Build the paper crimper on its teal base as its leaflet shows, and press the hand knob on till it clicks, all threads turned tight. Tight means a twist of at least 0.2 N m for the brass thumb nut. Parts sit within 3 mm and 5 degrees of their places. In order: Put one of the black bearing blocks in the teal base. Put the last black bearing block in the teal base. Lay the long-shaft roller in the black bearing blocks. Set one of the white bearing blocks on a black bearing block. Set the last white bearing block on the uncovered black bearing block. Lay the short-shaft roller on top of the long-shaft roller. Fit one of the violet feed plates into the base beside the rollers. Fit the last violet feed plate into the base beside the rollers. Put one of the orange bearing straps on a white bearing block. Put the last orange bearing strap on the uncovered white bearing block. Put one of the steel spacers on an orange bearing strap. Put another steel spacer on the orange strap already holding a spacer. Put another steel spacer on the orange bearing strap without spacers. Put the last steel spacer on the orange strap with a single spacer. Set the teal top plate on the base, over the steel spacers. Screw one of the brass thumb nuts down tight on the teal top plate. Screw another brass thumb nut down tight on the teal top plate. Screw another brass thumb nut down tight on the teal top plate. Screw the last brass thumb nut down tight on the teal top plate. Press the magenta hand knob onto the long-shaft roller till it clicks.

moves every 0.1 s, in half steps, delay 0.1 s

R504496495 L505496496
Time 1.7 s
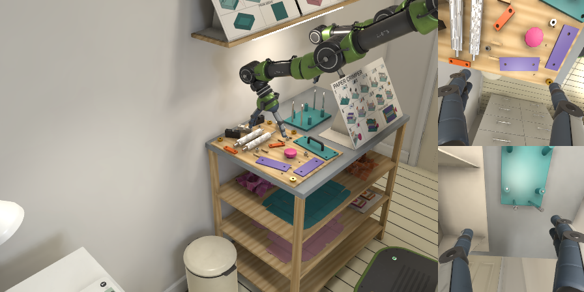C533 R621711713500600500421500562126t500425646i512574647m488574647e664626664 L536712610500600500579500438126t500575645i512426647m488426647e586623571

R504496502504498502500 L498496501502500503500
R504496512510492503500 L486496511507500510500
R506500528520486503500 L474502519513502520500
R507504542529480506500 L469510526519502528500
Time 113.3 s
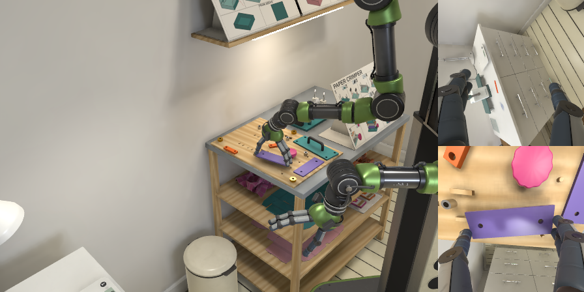C533 R541740606501600500579500439126t500423645i512575646m488575646e632665562 L538714459424564499564576501126t500575645i512426647m488426647e655661461

R520444602503546497500
R521452613503548497500
R523460620503548497500
R524464626504548498500
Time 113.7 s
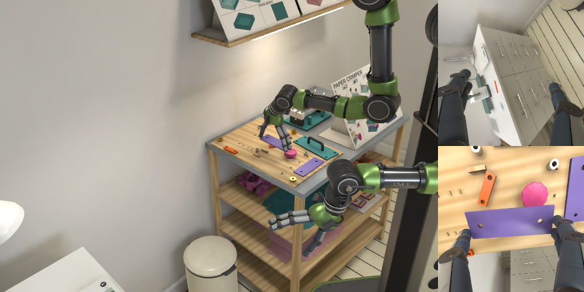C533 R544731623502600500561499421126t500423645i512575646m488575646e626666561 L538714459424564499564576501126t500575645i512426647m488426647e655661461

R525470630505548497500
R524474634506550500500
R524478637506550500500
R523482639506548500500
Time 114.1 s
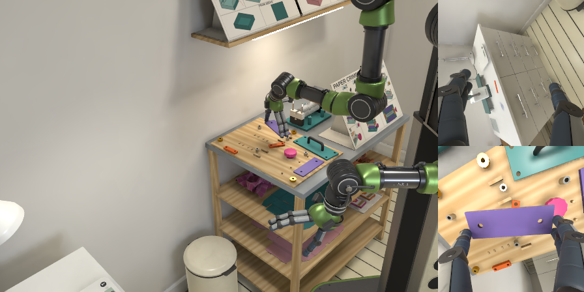C533 R548727642503600501540500408126t500423645i512575646m488575646e616667566 L538714459424564499564576501126t500575645i512426647m488426647e655661461

R525484640506548500500
R526486638504548501500
R529486638504548501500
R529488635504548501500
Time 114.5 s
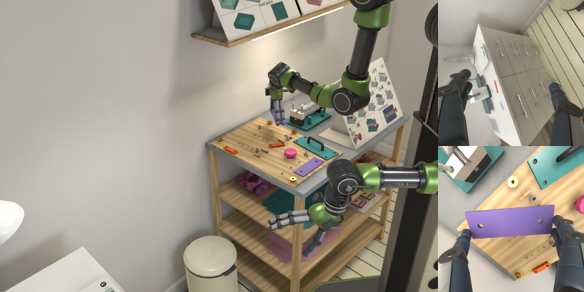C533 R552724668502600502509502400126t500423645i512575646m488575646e605667578 L537714460424565499565576501126t500575645i512426647m488426647e655661461

R531488632506548502500
R534490629506548502500
R538490625505548504500
R541490617503548503500
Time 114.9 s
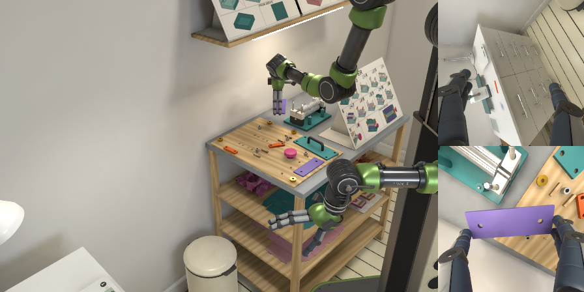C533 R556723687502600503484504401126t500423645i512575646m488575646e597663594 L537714460424565499565576501126t500575645i512426647m488426647e655661461

R546492606502548504500
R554492594500548503500i500492503
R563492578500548503500
R575494554497548503500
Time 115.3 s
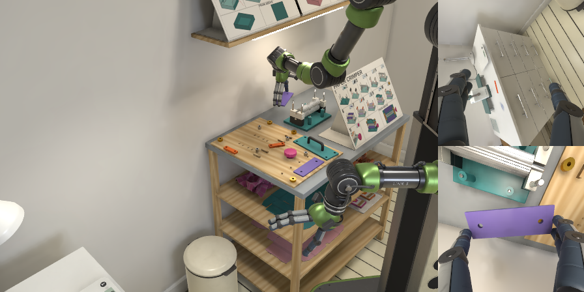C533 R565722708501600503454503411126t500423645i512575646m488575646e592656611 L537714460424565499565576501126t500575645i512426647m488426647e655661461

R590500527496548502500
R592516503496544502500
R587540482496534502500
R563556475496522502500
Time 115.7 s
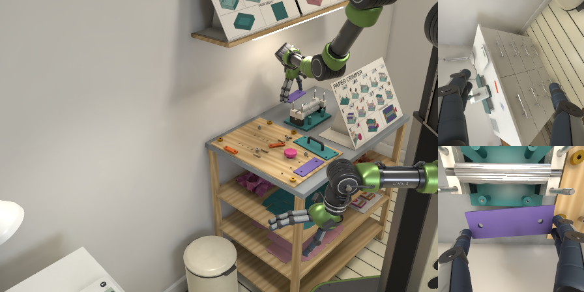C533 R579724713500600501432500426126t500423645i512575646m488575646e594652619 L537714460424564499564576501126t500575645i512426647m488426647e655661461

R537558482497512500500
R515544492
R504524495
hold
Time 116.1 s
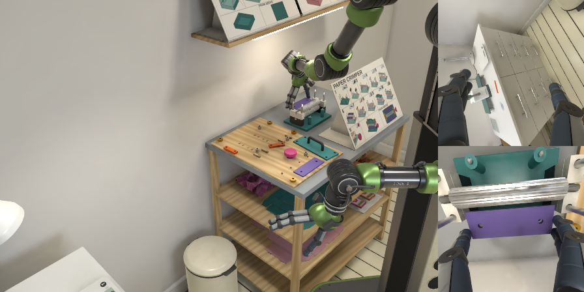C533 R585733711499600499427499432126t500423645i512575646m488575646e596653619 L538714460424564499564576501126t500575645i512426647m488426647e655661461

hold
R501498498
R501498498
hold
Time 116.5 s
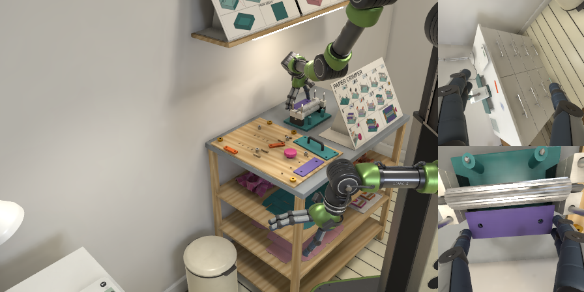C533 R585734710499600499427499432126t500423645i512575646m488575646e596653619 L537714460424565499564576501126t500575645i512426647m488426647e655661461

hold
R498500499500500497500
R497502500501500496500
R496504499
R498506499
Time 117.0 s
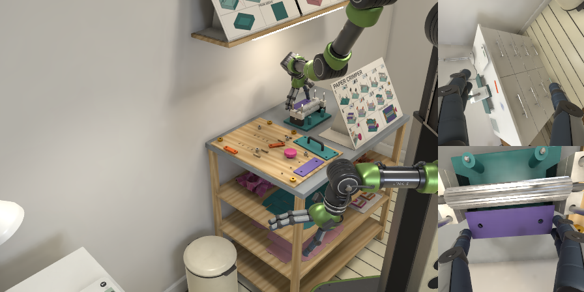C533 R584734710501600499427500432126t500423645i512575646m488575646e596652620 L538714460424564499564576501126t500575645i512426647m488426647e655661461

R501506498
R501506498
R501508498
R501508498
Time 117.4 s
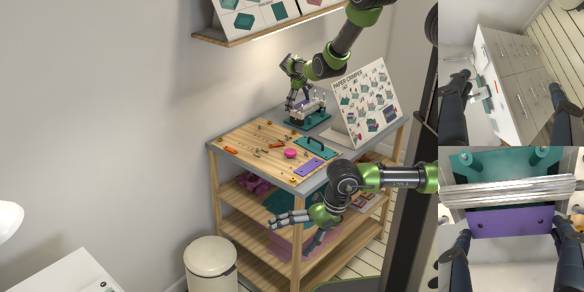C533 R584735711501600500427501432126t500423645i512575646m488575646e595652621 L537714460424565499564576501126t500575645i512426647m488426647e655661461

hold
hold
hold
R503502497
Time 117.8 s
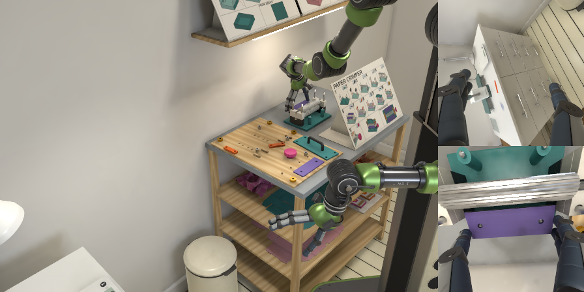C533 R584736711501600500427501432126t500423645i512575646m488575646e595651621 L538714460424564499564576501126t500575645i512426647m488426647e655661461

R503504497
hold
hold
hold
R501504496t500505502i500496502m500495502
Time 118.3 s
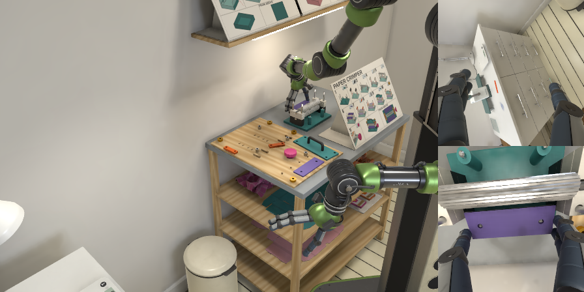C533 R584736711501600500427501432126t500423645i512576646m488575646e595651621 L538714460424564499564576501126t500575645i512426647m488426647e655661461

R501506496t500501500i500500501m500500501
Rt500498499i500501499m500501499
R501498496t500497498i500502498m500502498
R501478496t500497498i500503497m500503497
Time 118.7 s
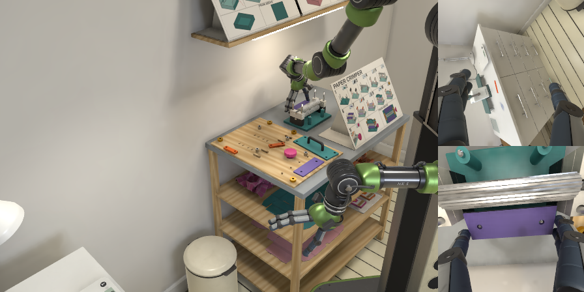C533 R584737711501600500427501432126t500421644i512577645m488577645e595651621 L538714460424564499564576501126t500575645i512426647m488426647e655661461

R503452497t500492495i500508495m500508495
R503420497t500491494i500509494m500509494
R501396493t500494496i500507496m500507496
R497396466498498499500
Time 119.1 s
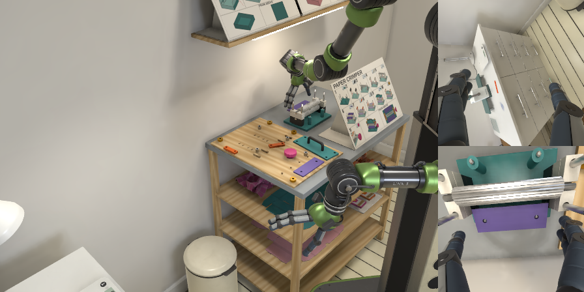C533 R584731711501600500427501432126t500415640i512583641m488583641e596653619 L537714460424565499564576501126t500575645i512426647m488426647e655661461

R494408437
R490438401496500499500
R489464377496500499500
R490480365
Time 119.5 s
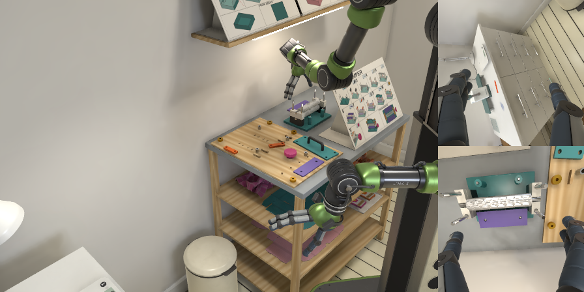C533 R583715702502600500427501431126t500412638i512587639m488587639e598658609 L538714460424564499564576501126t500575645i512426647m488426647e655661461

R492484359
R494484357
R495484359502500501500
R494486366
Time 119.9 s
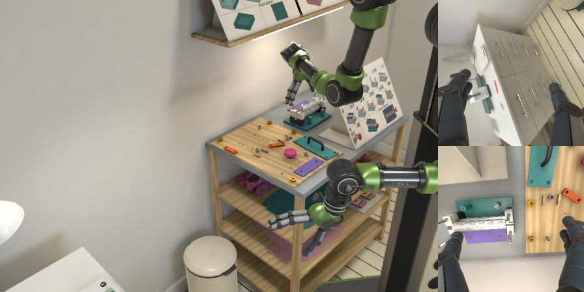C533 R581712677502600499427501431126t500412638i512587639m488587639e602665590 L537714460424565499565576501126t500575645i512426647m488426647e655661461

R495488377
R497494402
R498500429
R498504459
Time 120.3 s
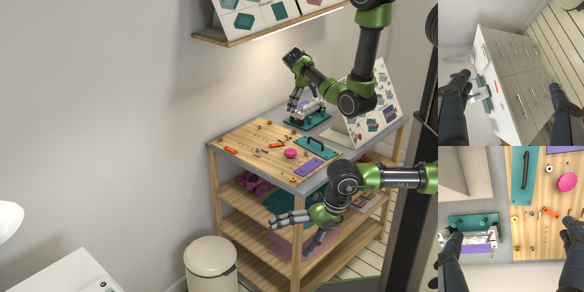C533 R580710658502600500427502431126t500412638i512587639m488587639e609667573 L538714459424564499564576501126t500575645i512426647m488426647e655661461

R499502480499500502500
hold
R501500498
hold
